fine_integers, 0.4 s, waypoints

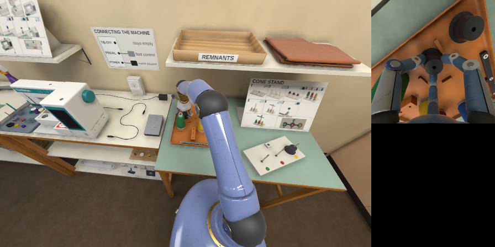R 632 235 833, 20 0 -98, 45 -89 9, 35, tips 0 -25 147, 22 13 147, -23 13 147. Base. Camera 17 160 1469, 64 7 -77, 11 -99 0
63220,23498,83257,29892,7300,3003,3506,0,-2469,14708,2205,1319,14667,-2258,1329,14707,0,0,0

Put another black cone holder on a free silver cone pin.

63366,21400,86820,29638,7238,3873,1803,0,-1672,14390,1360,786,14280,-1293,720,14305,2,1,0
